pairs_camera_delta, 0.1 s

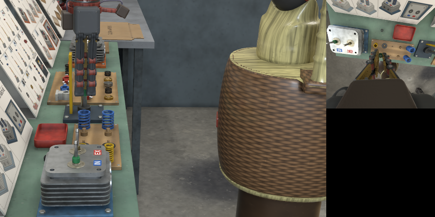R -172 -50 1151, -6 94 35, -28 -35 89, 12. Camera 534, 5 -94 -34

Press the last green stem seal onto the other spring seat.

position x=+2 y=+19 z=-51 rotation rx=-0.3 ry=+0.0 rz=-0.1 grip=-1
